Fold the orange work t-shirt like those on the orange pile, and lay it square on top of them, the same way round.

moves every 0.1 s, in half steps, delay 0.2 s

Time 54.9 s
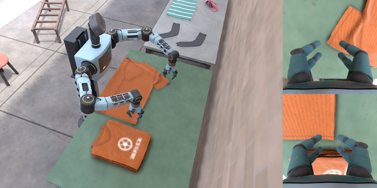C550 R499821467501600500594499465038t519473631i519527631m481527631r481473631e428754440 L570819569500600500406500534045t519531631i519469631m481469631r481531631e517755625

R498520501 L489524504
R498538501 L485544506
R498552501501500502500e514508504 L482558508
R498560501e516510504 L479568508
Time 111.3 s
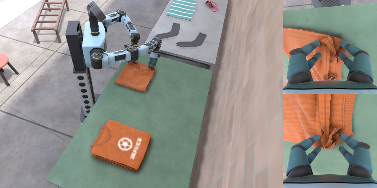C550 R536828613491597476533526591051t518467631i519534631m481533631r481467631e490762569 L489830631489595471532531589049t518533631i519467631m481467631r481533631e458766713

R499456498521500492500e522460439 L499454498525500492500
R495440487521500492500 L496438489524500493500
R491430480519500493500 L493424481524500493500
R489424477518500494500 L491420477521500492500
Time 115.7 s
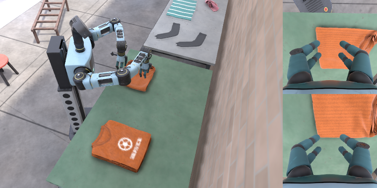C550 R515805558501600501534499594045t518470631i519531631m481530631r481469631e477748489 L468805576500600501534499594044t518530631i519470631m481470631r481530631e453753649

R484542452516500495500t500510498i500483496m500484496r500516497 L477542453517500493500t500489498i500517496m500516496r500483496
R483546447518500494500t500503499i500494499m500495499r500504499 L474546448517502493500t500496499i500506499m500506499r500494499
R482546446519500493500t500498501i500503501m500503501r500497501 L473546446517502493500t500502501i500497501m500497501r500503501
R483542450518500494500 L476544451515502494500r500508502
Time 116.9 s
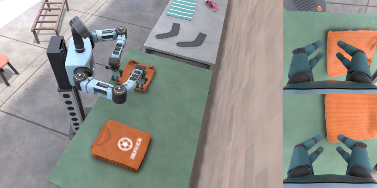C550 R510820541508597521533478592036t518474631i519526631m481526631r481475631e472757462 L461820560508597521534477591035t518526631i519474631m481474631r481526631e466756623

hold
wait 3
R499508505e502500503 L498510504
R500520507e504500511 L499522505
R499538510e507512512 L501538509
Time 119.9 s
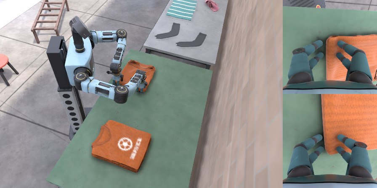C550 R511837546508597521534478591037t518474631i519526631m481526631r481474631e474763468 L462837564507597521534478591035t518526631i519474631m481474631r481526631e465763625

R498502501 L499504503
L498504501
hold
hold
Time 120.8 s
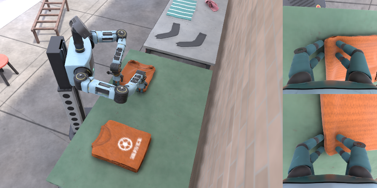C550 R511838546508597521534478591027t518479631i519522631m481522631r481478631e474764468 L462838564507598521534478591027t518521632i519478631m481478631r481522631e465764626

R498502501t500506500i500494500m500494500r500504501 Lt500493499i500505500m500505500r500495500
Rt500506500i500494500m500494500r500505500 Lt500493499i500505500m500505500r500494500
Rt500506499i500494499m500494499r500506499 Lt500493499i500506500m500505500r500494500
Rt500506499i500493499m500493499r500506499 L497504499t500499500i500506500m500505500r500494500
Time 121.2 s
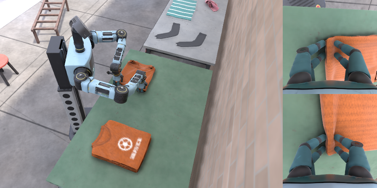C550 R511838546508597521534478591015t518486632i519517632m481519632r481482632e474764468 L462838564508597521534478591017t518516632i519483631m481483631r481518632e465764626

Rt500506499m500493499r500506499 Li500506499m500505500r500493499
Rt500506500i500494500r500505500 Li500506499m500505500r500492499
R498504501t500501499i500493499m500493499r500505500 Li500506500m500506500r500497499
Rt500500499i500498499m500493499r500505500 Li500506500m500506500
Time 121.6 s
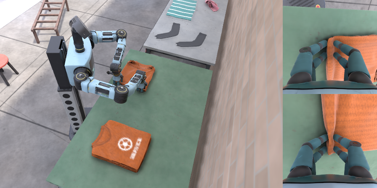C550 R511838546508597521534477591009t518490632i519515632m481516632r481487631e474764468 L462838564508597521534477591012t518516632i519488631m481487632r481517633e465764625

Rm500498499r500506500 L500502500i500506499m500507499
R499502498r500507500 Li500507499m500507499
Rr500507499 L500504500i500507499m500507499
R500504500r500508499 L498504501i500507499m500507499
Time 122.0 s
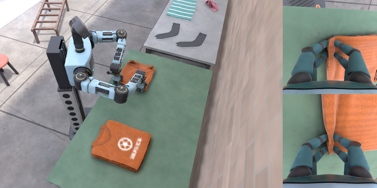C550 R511838546508597521534477591011t518489631i519515632m481516632r481490632e474764468 L462838564508597521534477591010t518517632i519491632m481491632r481519633e465764625

R498504501m500498499r500509498 Lt500496498i500504498m500504498r500495498
Rr500507498 Lt500485494i500519490m500519490r500478491
Rt500511495i500481492m500481492r500518490 Lt500474487i500534476m500533477r500463479
Rt500522488i500466480m500465481r500532477 Lt500467480i500542463m500541464r500454466
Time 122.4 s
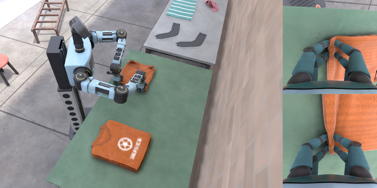C550 R511838546508597521534477591011t518489631i519516632m481518632r481494632e474764468 L462838564508597521534477591006t518516631i519494632m481494631r481518632e465764625

Rt500528481i500457467m500456468r500540463 Lt500468481i500540465m500539466r500455467
Ri500458468r500539465
Rt500526483i500459469m500458469
hold
R500498500 L498500501
R500492500 L499492503498500501500
R502480503498500501500 L500478504
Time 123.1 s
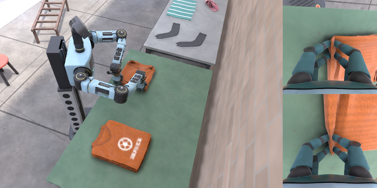C550 R511838546508597521534477591004t518493629i519512630m481514630r481496631e474764468 L462838564508597521534477591003t518515631i519496630m481497630r481516631e465764626

R503466505497500502500 L500466507497500502500
R502450508 L499452510r500456468
R502438508494498501500 L500440512497500502500
R502424511 L500424512
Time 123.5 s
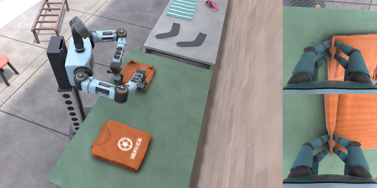C550 R512834547507598521534478591003t518493629i519512630m481514630r481496631e474762469 L463834565507598520534479592003t518515631i519497630m481497630r481516631e464762628

R504412511e504458514 L501412513498500501500e492476518
R504404511498500501500m500459470 L501406513498500501500e488452528
R504400511 L503402512
R503400512 L503400512
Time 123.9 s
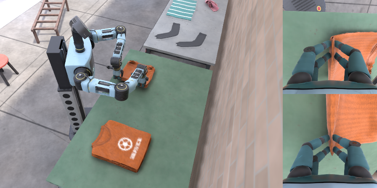C550 R512822548507598518534480592003t518493629i519512630m481514630r481496631e475756470 L463822567507598518534481592003t518515631i519497630m481497630r481516631e463756633

R502398511 L502398511
R502398511e498454517 L502398511
R503398510502500499500 L502400511504500500500e487446505
R501404509 L501404509e482434501
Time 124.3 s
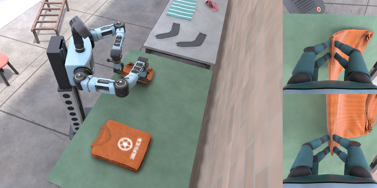C550 R513806550507598518534481592003t518493629i519512630m481514630r481496631e475749472 L464806569507598517534482592003t518515631i519496630m481497630r481516631e460747636

R500412507 L500412507e481434499
R499424505502500499500 L500424504503500498500e480440498
R500434504503500498500 L500434504503498498500e479442496
R500448504 L500448504e481452495
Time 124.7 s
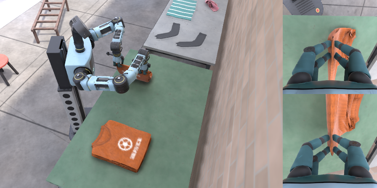C550 R514790552507598519534480592003t518493629i519512630m481514630r481496631e474743474 L464790570507598519534480592003t518515631i519497630m481497630r481516631e457737636

R499460503 L499460503504500500500e486466496
R498474501 L498474501
hold
R498492501
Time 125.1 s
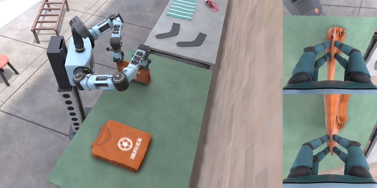C550 R514782552508598521534478591003t518493629i519512630m481514630r481496631e473740475 L465782571507598520534478592003t518515631i519497630m481497630r481516631e455731635

hold
hold
hold
hold
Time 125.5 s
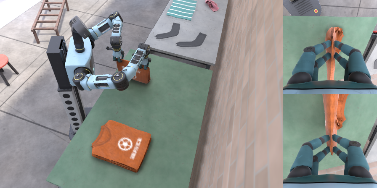C550 R514781553508598521534478592003t518493629i519512630m481514630r481496631e473740475 L465781571507597521534478591003t518515631i519497630m481497630r481516631e455730635

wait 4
R497492499502500499500 L498490501e496490500
R497484499 L497482502501500497500e489480502
R497472502503500498500 L497470502e483468498
R497462502 L498462504502500496500e480464498
R497450502504500500500 L498450504503500498500e476458495
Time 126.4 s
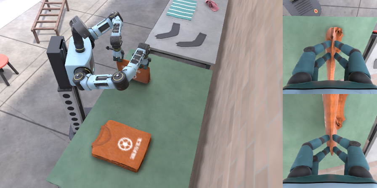C550 R514779553508597521534477591003t518493629i519512630m481514631r481496631e473739475 L465779571508597521534477591003t518515631i519497630m481497630r481516631e453728635

R497440502506500499500 L499440505506500499500e472452491
R497430502506502499500 L499430505508502498500e468448489
R496422500507504496500 L496424505508502498500e458440487
R495420499507504496500 L496420505507504496500e450436485
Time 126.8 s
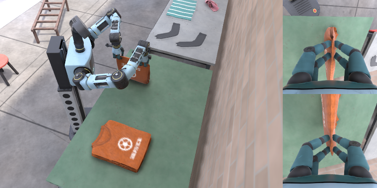C550 R514771553508597524534475591003t518493629i519512630m481514631r481496631e472736475 L465771572509597523534475591003t518515631i519497630m481497630r481516631e449720634

R494420497509504495500 L494420506509504495500e449440483
R492422493510506497500 L494420506509506495500e448444482
R489422493510508497500 L494422506510508497500e454452480
R486420487510512497500 L494420506511510496500e457458481
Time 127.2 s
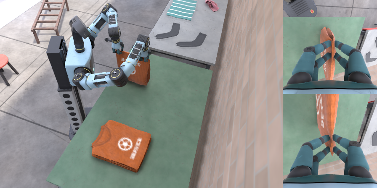C550 R514759553511595528535470589003t518493629i519512630m481514631r481496631e470731476 L465758573511596527535471589003t518515631i519497630m481497630r481516631e441710632

R482420485510514494500 L492422507513514495500e454460480
R477424481510516494500 L489426509512518493500e459466485
R473434477510520494500 L487434510512520493500e467476491
R469448474509522495500 L487448510509522495500e478486499
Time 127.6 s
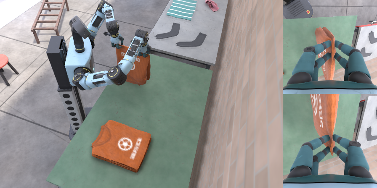C550 R512746551515593532540464584003t518493629i519512631m481514631r481496631e468727473 L464746574515594532540465585002t519515631i519497630m481497630r481516631e433703629

R468464472507524496500 L488464511507522496500
R462478471505524497500 L487478510507524496500
R458486467503526498500 L486486508505526497500
R450490462503528498500 L481490504505530497500
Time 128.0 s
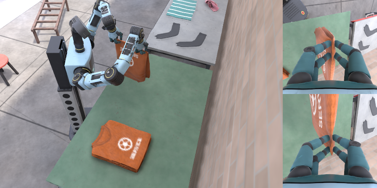C550 R507738547522591535549459577003t518493629i519512631m481514631r481496631e464724468 L463737576522592534549460577002t519515631i519497630m481497630r481516631e430701630

R443492457502532499500 L478492501503532498500
R437492456502534499500 L475494501503534498500
R433494456502534499500 L477494500503534498500
R431496457500534500500 L477494500502534499500
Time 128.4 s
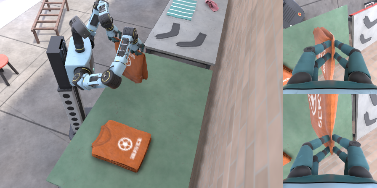C550 R499736541529590532560457567003t518493629i519512631m481514631r481497631e460723460 L460736576529590531560457567002t519515631i519497630m481497630r481516631e429702633

R430496460500534500500e463488464 L478496501502534499500e491506521
R430498462501534502500 L479498503502534499500e491508524
R429498469501534502500 L480498505502534499500e492510526
R429500474499534503500 L482498506500534500500e495514528
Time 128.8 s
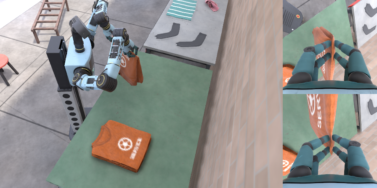C550 R489735534536589527571455554002t517493629i519512630m481514631r481496631e454722453 L457735576535590526572456554002t519515631i519497630m481497630r481516631e428703636

R430500478499534503500 L483498507501534502500
R431500480498534501500 L484500509501534502500
R430498483498534501500 L484500509501534502500
R428498484499534503500 L483498507500534500500
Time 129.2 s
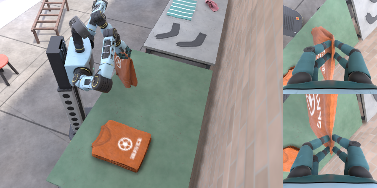C550 R478735529540589520581455539002t517493629i519512630m481514631r481497631e449719450 L454735577540590519581456539002t519515631i519497630m481497630r481516631e427706640

R426498488498534504500 L485498506500532500500
R430500492498532504500 L485498506501530502500
R437500495499528503500 L488500507499528503500
R447500496499524503500e478474510 L490500506499524503500
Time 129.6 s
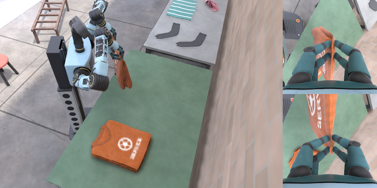C550 R466735527543590512587456523002t517493629i519511630m481514630r481496631e445715451 L452735578542590511587456524002t519515631i519497630m481497630r481516631e427709645

R455500498499520503500 L491500505499520503500
R464498498499516503500 L492498502501516502500
R472498500499512503500 L492498502500512500500
hold
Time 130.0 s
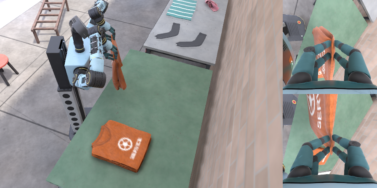C550 R458735526543590506589457512002t517494629i519511630m481514630r481496631e442711452 L451735579542591505590458512002t519515631i519497630m481497630r481516631e428711648

R491500501
hold
hold
hold
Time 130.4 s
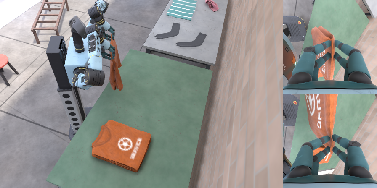C550 R456735526542591504590458508002t517494629i519511630m481514630r481496631e441710453 L451735579542591504590457509002t519515631i519497630m481497630r481516631e427712648

hold
hold
R496498498
hold
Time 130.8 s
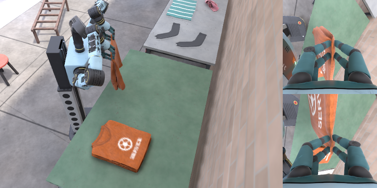C550 R456735526542591504590458508002t517494629i519511630m481514630r481496631e441710453 L451735579542591504590457509002t519515631i519497630m481497630r481516631e427711648

hold
hold
hold
hold
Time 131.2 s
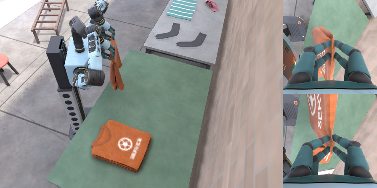C550 R455735526542591504590458508002t517494629i519511630m481514630r481496631e441711453 L451735579542591504590457509002t519515631i519497630m481497630r481516631e427711648

hold
hold
hold
hold
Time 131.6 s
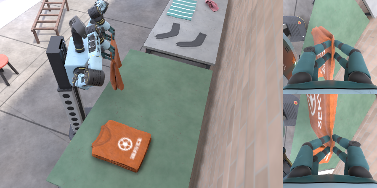C550 R455735526542591504590458508002t517494629i519511630m481514630r481496631e441711453 L451735579542591504590457509002t519515631i519497630m481497630r481516631e427711648

hold
hold
hold
hold
hold
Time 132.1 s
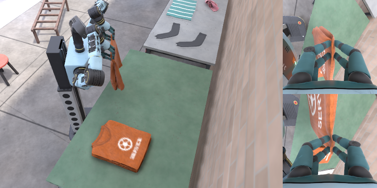C550 R455735526542591504590458508002t517494629i519511630m481514630r481496631e441711453 L451735579542591504590457509002t519515631i519497630m481497630r481516631e427711648

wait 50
B499495496
B497486490
B495476484
B493467477
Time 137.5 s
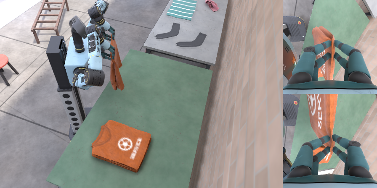C550 R455735525542591503590458508002t517494629i519511630m481514630r481496631e440710449 L451735578542591503590458508002t519515631i519497630m481497630r481516631e428711645

B491459471
R496500493 B490452466
B488445461
B486441458
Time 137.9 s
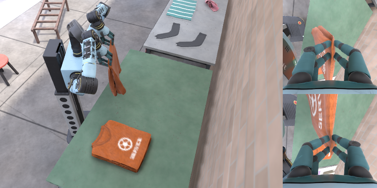C550 R451735503542591501591458501002t517494629i519511630m481514630r481497631e429711428 L451735557542591500591458501002t519515631i519497630m481497630r481516631e434711624

B485438456
B485435454
B485435454
B485436455
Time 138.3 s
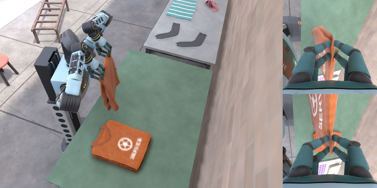C550 R441735470542591495590458489002t517494629i519511630m481513630r481497631e408710396 L447735522542591495590458490002t519515631i519497630m481497630r481516631e439711590

B486439457
B487443460
B489449463
L500500507500502500500 B490456468
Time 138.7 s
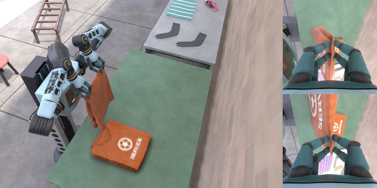C550 R425735435541591490588458477002t517494629i519511630m481513630r481497631e384710368 L438735486541591489588457478002t519515631i519497630m481497630r481516631e440711556

B492464474
B494473481
B497482488
B499491494
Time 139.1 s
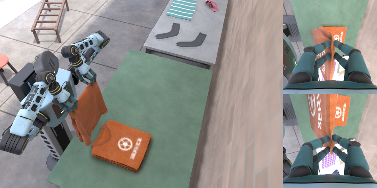C550 R412735413540591486585458469002t517494629i519511630m481513630r481497631e367710352 L430735463540591486585458469003t519515631i519496631m481497630r481515631e438712535

R501498506500502500500
hold
hold
hold
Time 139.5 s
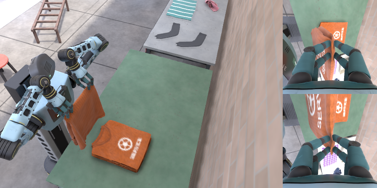C550 R410735410540591485585458468002t517494629i519511630m481513630r481497631e365710350 L429735460540591485585458468003t519515631i519496631m481497630r481515631e438712532

hold
hold
hold
hold
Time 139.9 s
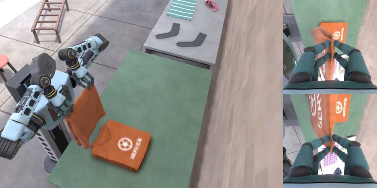C550 R410735410540591485585458467002t517494629i519511630m481513630r481496631e365710350 L428735460540591485585458468003t519515631i519496631m481497630r481515631e438712532

hold
hold
hold
hold
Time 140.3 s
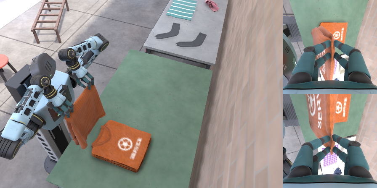C550 R410735410540591485585458467002t517494629i519511630m481513630r481496631e365710350 L429735460540591485585458468003t519515631i519496631m481497630r481515631e438712532

hold
hold
hold
hold
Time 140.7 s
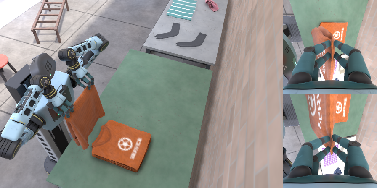C550 R410735410540591485585458467002t517494629i519511630m481513630r481496631e365710350 L429735460540591485585458468003t519515631i519496631m481497630r481515631e438712532

hold
hold
hold
hold
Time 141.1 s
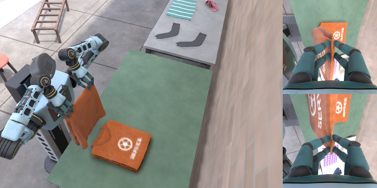C550 R410735410540591485585458467002t517494629i519511630m481513630r481496631e365710350 L429735460540591485585458468003t519515631i519496631m481497630r481515631e438712532

hold
R498506501 L498506501
R499514503498500501500 L498512504501500502500
R500524504499500503500 L499522505
R501530506 L500532507502500503500
